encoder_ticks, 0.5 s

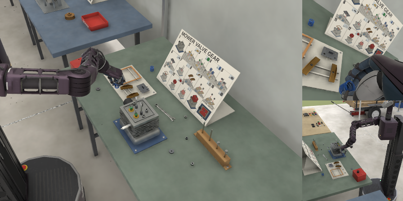R joints 79 10 -103 88 41 -78 100, 541 52 131, 1 0 -100, 99 -16 1, 15, tips 13 24 105, 21 52 106, 5 52 105, -9 36 47, -19 35 42. Torso joints 733. Base. Camera 401 -1030 1080, 20 68 -70, 96 -27 1
2951,2162,875,3053,2514,1160,3183,15,13,24,105,21,52,106,5,52,105,-9,36,47,-19,35,42,733,0,0,2048

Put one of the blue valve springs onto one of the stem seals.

3196,2286,679,3243,2710,1144,3450,1,14,34,102,19,47,104,5,49,104,-9,36,47,-18,35,42,734,0,0,2048
